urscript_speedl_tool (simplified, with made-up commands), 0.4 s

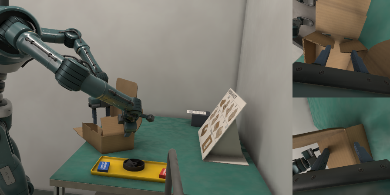R -67 378 1272, -16 60 78, 20 80 -57, 68. L -199 405 1445, 6 100 3, 85 -7 53, 55. Base. Camera 1251, 1 19 98, 100 -6 0

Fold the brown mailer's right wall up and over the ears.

right: speedl(in_tool([-0.018, 0.004, 0.052, -0.47, 0.24, -0.44]), a=5)
right: rq_move(97)
left: speedl(in_tool([0.000, 0.000, 0.000, 0.00, 0.00, 0.00]), a=5)
left: rq_move(125)
set_base([0.000, 0.000, 0.000])
